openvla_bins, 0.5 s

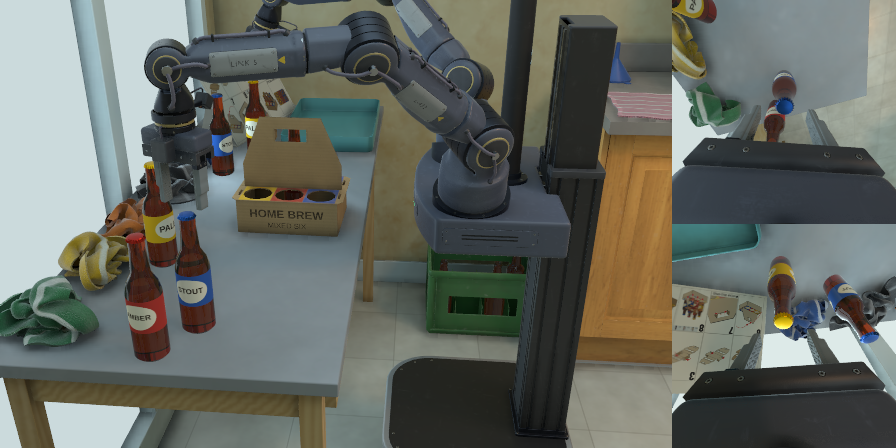R -242 -439 2008, -36 82 45, -14 43 -89, 66. L -254 -44 1180, 2 90 43, 88 19 -44, 65. Base. Camera 719, -1 -90 -43

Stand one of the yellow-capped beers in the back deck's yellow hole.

128 141 134 128 128 128 153 128 128 128 128 128 128 151 128 128 128
